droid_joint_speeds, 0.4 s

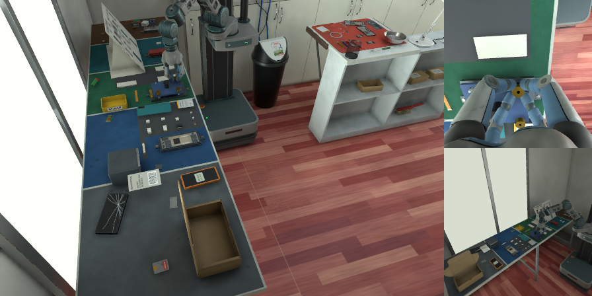R joints 40 9 32 89 0 59 -88, 473 -432 55, 0 0 -100, 77 64 0, 19, tips 0 -18 157, 18 0 157, 0 20 157, -19 0 157. Torso joints 580. Base. Camera 1876 -621 933, -67 21 -71, 31 95 0

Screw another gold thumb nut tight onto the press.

[-0.27, 0.35, 0.04, -0.06, 0.03, 0.02, 2.15, 0.98, 0.000, 0.000, 0.000, 0.000, 0.000, 0.000, 0.000, 0.000, 0.000, 0.000, 0.000, 0.000, 0.000, 0.000, 0.000, 0.000]
